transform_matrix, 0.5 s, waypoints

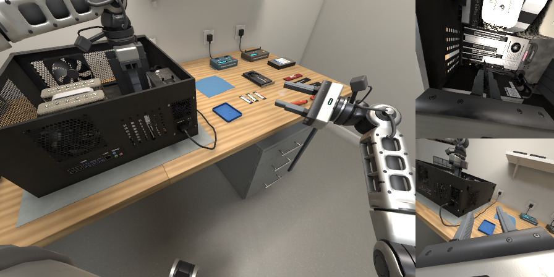R 568 -83 166, 32 95 0, 82 -28 51, 50. L 509 342 163, 0 0 -100, 73 68 0, 8. Camera 118 20 408, 68 18 -71, 25 -97 0
right matrix: -0.478 0.816 0.323 0.568 0.164 -0.279 0.946 -0.083 0.863 0.506 -0.001 0.166; gripper: 0.050
left matrix: -0.679 0.734 0.000 0.509 0.734 0.679 -0.002 0.342 -0.001 -0.001 -1.000 0.163; gripper: 0.008

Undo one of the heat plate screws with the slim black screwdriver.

right matrix: -0.480 0.815 0.325 0.568 0.167 -0.279 0.946 -0.082 0.861 0.508 -0.002 0.166
left matrix: 0.412 0.911 -0.004 0.510 0.911 -0.412 0.001 0.343 -0.001 -0.004 -1.000 0.163; gripper: 0.000
